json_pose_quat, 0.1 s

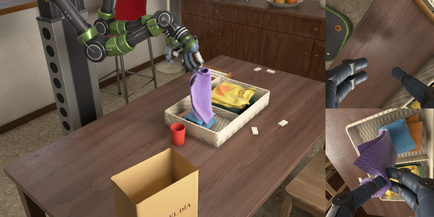R 694 -12 277, 31 16 -94, -91 32 -25, 0, tips 0 2 142, 12 16 145, -12 16 146. L 399 276 152, 14 -2 -99, 90 43 12, 36, tips 0 27 145, 12 -26 146, -12 -26 147. Base. Camera 1334 -1145 864, -51 69 -51, 82 57 -4
{"right": {"position": [0.694, -0.012, 0.277], "rotation": [0.176, -0.583, 0.793, -0.029], "gripper": 0.000, "thumb": [0.000, 0.002, 0.142], "index": [0.012, 0.016, 0.145], "middle": [-0.012, 0.016, 0.146]}, "left": {"position": [0.399, 0.276, 0.152], "rotation": [0.064, 0.533, 0.843, 0.028], "gripper": 0.036, "thumb": [0.000, 0.027, 0.145], "index": [0.012, -0.026, 0.146], "middle": [-0.012, -0.026, 0.147]}, "base": [0.000, 0.000, 0.000]}

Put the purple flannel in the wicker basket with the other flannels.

{"right": {"position": [0.678, -0.010, 0.265], "rotation": [0.162, -0.595, 0.786, -0.029], "thumb": [0.000, 0.023, 0.126], "index": [0.012, -0.002, 0.137], "middle": [-0.012, -0.007, 0.135]}, "left": {"thumb": [0.000, 0.027, 0.146], "index": [0.012, -0.027, 0.146]}}
